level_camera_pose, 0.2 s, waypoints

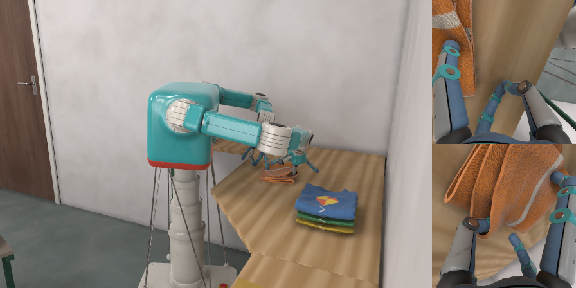R 334 522 1426, 2 83 56, 24 -55 80, 28, tips 0 -21 123, 95 0 109, 0 21 123, -95 0 110. L 177 542 1546, -23 97 -11, -75 -25 -61, 0, tips 0 3 122, 83 0 118, 0 -4 122, -75 0 122. Base. Camera 564, 0 28 96, 100 0 0
R584631606502583556524445580028t500500500i500500500m500500500r500500500 L544636637477597489425475439000t500500500i500500500m500500500r500500500 B500500500

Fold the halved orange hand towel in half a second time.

R583631606502582556524445580020t500505500i501500499m500496500r498500499 L544636637476597490425475439000t500477481i494500503m500533469r500500499
